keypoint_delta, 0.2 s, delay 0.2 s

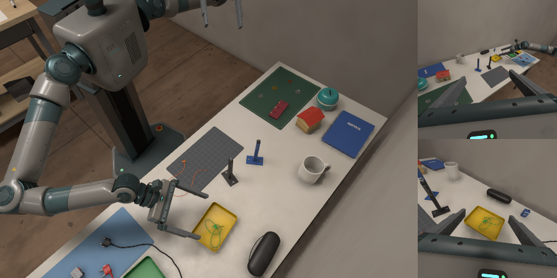R -65 874 282, 82 55 -15, -18 0 -98, 128. L 32 610 945, 9 47 -88, -95 -24 -22, 128. Camera 988, -3 83 56, 100 4 0

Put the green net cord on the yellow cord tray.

R468442505499500502500501502 L500500500
